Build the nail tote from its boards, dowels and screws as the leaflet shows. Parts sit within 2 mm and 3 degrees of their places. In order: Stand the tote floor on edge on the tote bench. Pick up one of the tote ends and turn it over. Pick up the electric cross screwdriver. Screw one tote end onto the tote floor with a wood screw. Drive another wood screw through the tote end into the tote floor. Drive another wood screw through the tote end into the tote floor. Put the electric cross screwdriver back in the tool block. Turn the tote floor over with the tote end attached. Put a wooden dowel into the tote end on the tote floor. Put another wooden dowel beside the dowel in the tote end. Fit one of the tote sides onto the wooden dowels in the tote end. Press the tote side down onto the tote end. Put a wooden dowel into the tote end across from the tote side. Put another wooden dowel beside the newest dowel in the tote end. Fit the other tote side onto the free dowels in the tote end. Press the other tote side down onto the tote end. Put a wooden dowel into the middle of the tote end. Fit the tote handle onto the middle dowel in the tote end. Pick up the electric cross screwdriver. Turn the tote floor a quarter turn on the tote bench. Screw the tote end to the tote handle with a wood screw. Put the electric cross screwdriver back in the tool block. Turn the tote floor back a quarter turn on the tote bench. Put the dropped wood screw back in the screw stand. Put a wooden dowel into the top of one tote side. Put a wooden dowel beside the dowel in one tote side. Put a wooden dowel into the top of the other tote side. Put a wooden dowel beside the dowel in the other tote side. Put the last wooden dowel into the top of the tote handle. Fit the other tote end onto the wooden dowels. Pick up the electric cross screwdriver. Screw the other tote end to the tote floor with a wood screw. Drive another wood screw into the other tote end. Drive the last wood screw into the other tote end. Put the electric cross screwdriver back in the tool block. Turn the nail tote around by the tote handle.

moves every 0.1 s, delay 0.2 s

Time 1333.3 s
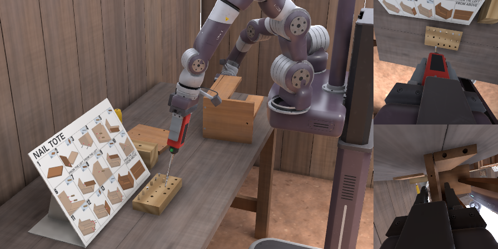C525 R532709764473537411596500471043e572638775 L489673591470595490537522590046e546562610

R512490516497501494500 L495502493497502523500
R512492513496502492500 L499507505507502518500e496510489
R512493510495502491500 L502510516516502513500e490511484
R514495504493502488500 L505513525523503508500e486512480
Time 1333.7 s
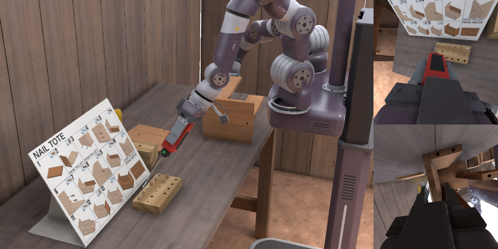C525 R536705771474536410595491469043e575640777 L487675590441580488530535589046e546565607

R514496500493503486500 L506512529527504505500
R515499496492503486500 L507510528528504502500
R515498496492503486500 L508506527529504500500
R515498495492503485500 L509504525529504498500
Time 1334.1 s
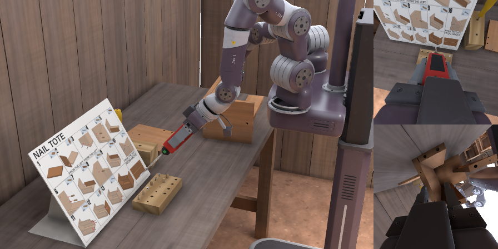C525 R541704772477532408590470467043e578641779 L489680601434573518532505595046e540570598

R515499495492503485500 L510502523529505497500
R516500494492503486500 L511501521528506496500
R516500494492503486497 L513500519528507494500
R515500494492503486500 L515501516526508492500
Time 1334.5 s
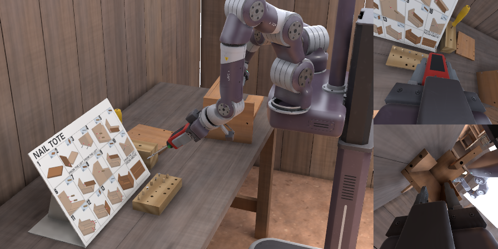C525 R548704771479526406579447468043e580642780 L492681612439561551537466586046e535577587

R516501494492503485500 L518502514524509490500
R516501494492503485500 L522505512523511488500
R516500494492503485500 L525507510521513487500
R515500494492503485500 L528511509520514485500
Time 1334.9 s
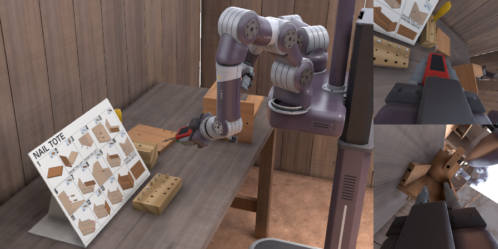C525 R554705769479519404564428472040e583644781 L499682619455545577540433563046e530587577

R515501494493503486500 L531514509518515483500
R516502494492503486500 L533518510516515482500
R516501494492503485500 L535521512514516482500
R515501494492503485500 L538524516513517482500
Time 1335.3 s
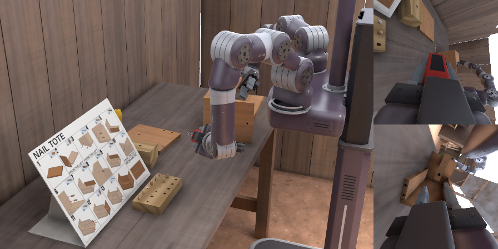C525 R560705766478513403546414478040e587645781 L511688623482529594532411533046e525602570

R514501494492503486500 L540527520512518482500
R515502494492503486500 L541530525511518482500
R514502495493503486500 L541529529510516484500
R513502495493503486500 L536524531507513488500
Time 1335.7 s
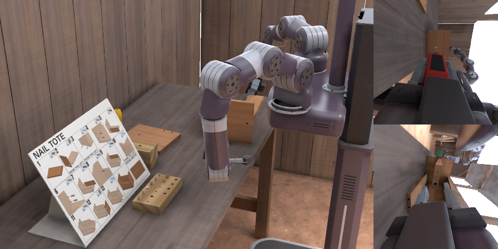C525 R566706764476507403525404487040e591646782 L527699631512511599513401509046e518624571

R512501495493502488500 L529517530504509492500
R511501496494502490500 L520510527502505496500
R508501497496501492500 L512503522501502498500
R506500497497501494500 L506499515
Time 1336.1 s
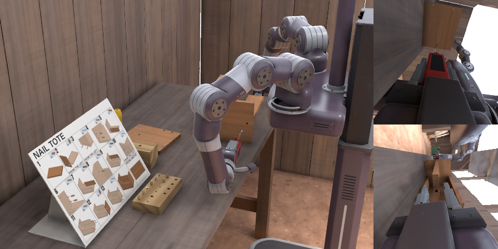C525 R571707762473502404507400496040e595648783 L539707644527500596500400500046e512639580

R504500498498501496500 L503499509
R503499499
hold
hold
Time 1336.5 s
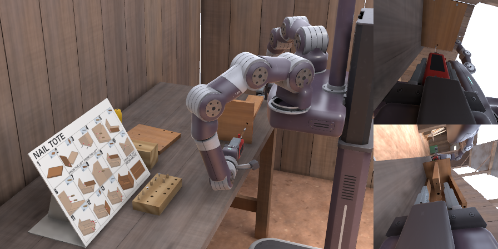C525 R572707762472501404500400499040e596648783 L541707648527500596499400500046e510640584

hold
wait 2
R500500499
L500499499
hold
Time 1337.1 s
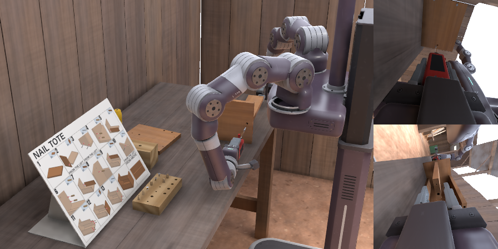C525 R572707762472501404500400499040e596648783 L541707648527500596500400500046e510640584

R501499499
hold
hold
R500498494499500500500 L500497500
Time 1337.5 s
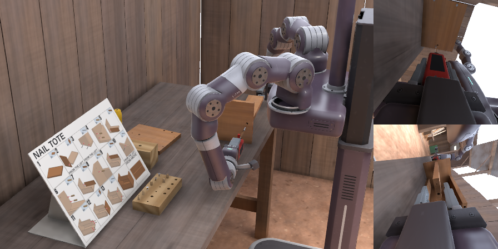C525 R572707761472501404500400499040e596648783 L540707648527500596500400500046e510640584

R498496487499501500500 L498494500500501500500
R495496480499501500500 L498494500
R494498476
R494499476
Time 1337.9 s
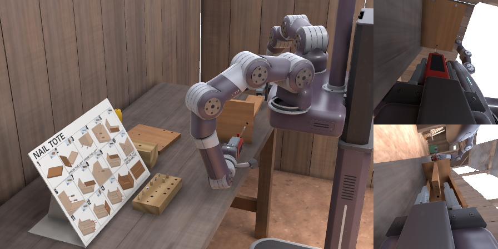C525 R571707757471500404500400500040e595645782 L540706649528501596500400501046e510638585

R494499479
R496499487
hold
R501499499
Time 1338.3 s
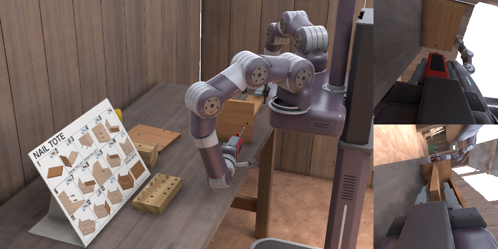C525 R569706748471500404500400500040e592642781 L540706648528500596500400501046e510638585

hold
R501500499500500500460
hold
hold
R501499500
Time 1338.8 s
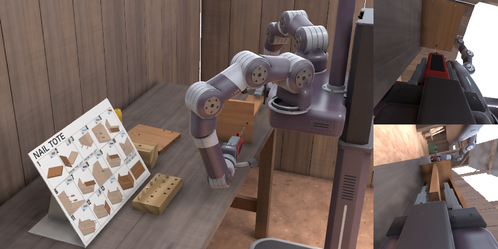C525 R569707748471500404500400500023e592642781 L540706648528500596500400501046e510638585

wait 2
L500498502
L499498505
L499498507
L500498507
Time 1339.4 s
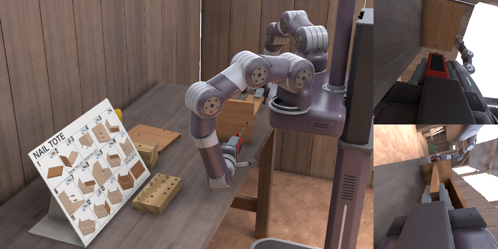C525 R569707748471500404500400500020e592642781 L539706649528500596500400501046e509638586

L501498506
L502498505
hold
L501499501
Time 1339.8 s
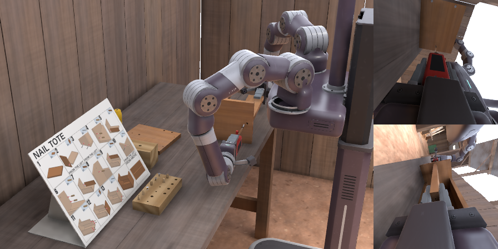C525 R569707748471500404500400500020e592642781 L539705652528500596500400501046e508638589

hold
hold
hold
L502499503
L503499508
